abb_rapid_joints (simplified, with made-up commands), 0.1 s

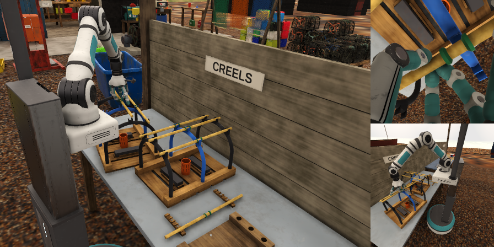R joints -46 41 90 -2 50 -116, 471 413 323, -1 -5 -100, -95 30 0, 8, tips 0 -14 146, 90 -29 145, 7 9 146, -7 9 146, -90 -29 145. Torso joints 871. Base. Camera -328 -1001 967, 62 64 -45, 73 -68 3
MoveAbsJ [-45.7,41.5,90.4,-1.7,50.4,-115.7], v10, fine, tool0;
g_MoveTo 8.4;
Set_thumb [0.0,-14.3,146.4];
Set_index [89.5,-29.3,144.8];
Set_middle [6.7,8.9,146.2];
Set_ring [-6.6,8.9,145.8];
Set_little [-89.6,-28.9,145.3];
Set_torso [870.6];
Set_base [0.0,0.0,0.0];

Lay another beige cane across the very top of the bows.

MoveAbsJ [-45.8,41.5,90.7,-1.7,50.2,-115.8], v20, fine, tool0;
g_MoveTo 0.0;
Set_thumb [0.0,5.2,134.1];
Set_index [89.2,-29.3,144.9];
Set_middle [0.5,-6.8,136.3];
Set_ring [-2.5,-5.1,137.8];
Set_little [-89.5,-28.8,145.4];
